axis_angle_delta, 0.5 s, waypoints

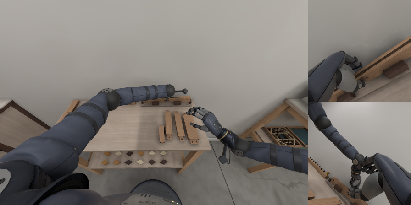R 463 -105 170, 47 73 -50, 27 42 87, 57, tips 15 11 125, 21 83 126, 4 83 125, -12 84 122, -28 86 109. L 699 39 57, 10 1 -99, -97 -22 -10, 18, tips 14 -31 125, 24 -64 125, 6 -64 126, -11 -43 56, -22 -42 51. Base. Head 12 47. Camera 128 17 616, 67 14 -73, 21 -98 0

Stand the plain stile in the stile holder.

right position: 0.0 0.0 0.0; gripper: 5.8; thumb: 0.0 0.0 0.0; index: 0.0 0.0 0.0; middle: 0.0 0.1 0.0; ring: 0.0 0.0 0.0; little: 0.0 0.0 0.0
left position: 0.0 -0.1 -1.0; rotation: 0.65 0.76 0.01 1.4; gripper: 0.3; thumb: 0.2 -1.1 -0.3; index: -0.1 0.5 -0.2; middle: 0.0 0.5 -0.2; ring: 0.0 0.0 0.0; little: 0.1 0.1 0.1
base: 0.0 0.0 0.0
head: 0.1 0.0
